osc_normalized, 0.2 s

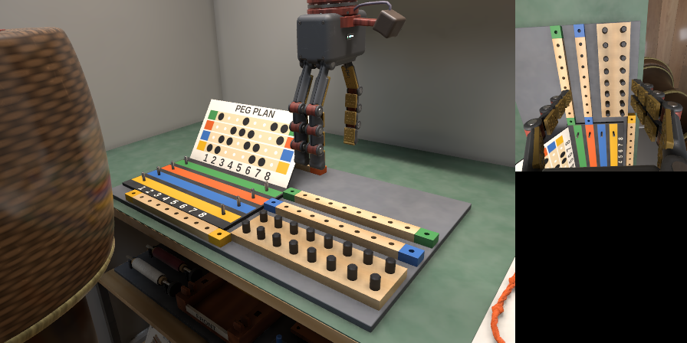R 304 -422 193, 1 0 -100, -96 28 -1, 95. Camera -222 -579 386, 81 43 -39, 45 -89 -6

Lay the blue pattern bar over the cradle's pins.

[0.091, 0.026, -0.141, 0.001, 0.000, 0.014, 0.17]
